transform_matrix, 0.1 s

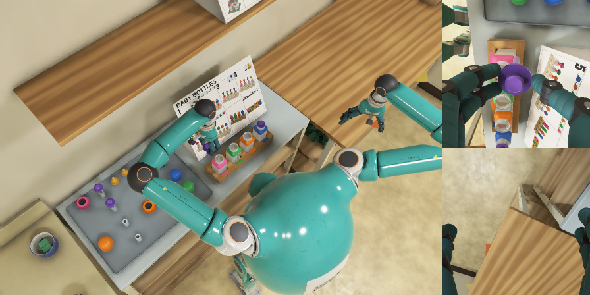R 151 -429 282, 0 -1 -100, 75 66 0, 126, tips 0 -75 146, 12 74 147, -12 74 147. L 394 111 232, -2 -1 -100, 98 20 -2, 30, tips 0 24 146, 12 -24 147, -12 -23 146. Base. Camera -221 445 1453, 41 -27 -87, -52 -85 2
right matrix: -0.661 0.750 0.004 0.151 0.750 0.661 -0.005 -0.429 -0.006 0.000 -1.000 0.282; gripper: 0.126; thumb: 0.000 -0.075 0.146; index: 0.012 0.074 0.147; middle: -0.012 0.074 0.147
left matrix: -0.198 0.980 -0.017 0.394 0.980 0.198 -0.007 0.111 -0.003 -0.018 -1.000 0.232; gripper: 0.030; thumb: 0.000 0.024 0.146; index: 0.012 -0.024 0.147; middle: -0.012 -0.023 0.146
base: 0.000 0.000 0.000

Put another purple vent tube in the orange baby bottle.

right matrix: -0.661 0.750 0.004 0.151 0.750 0.661 -0.004 -0.429 -0.006 0.000 -1.000 0.281
left matrix: -0.198 0.980 -0.014 0.399 0.980 0.197 -0.013 0.046 -0.010 -0.016 -1.000 0.234; gripper: 0.016; thumb: 0.000 0.020 0.145; index: 0.012 -0.021 0.146; middle: -0.012 -0.021 0.146
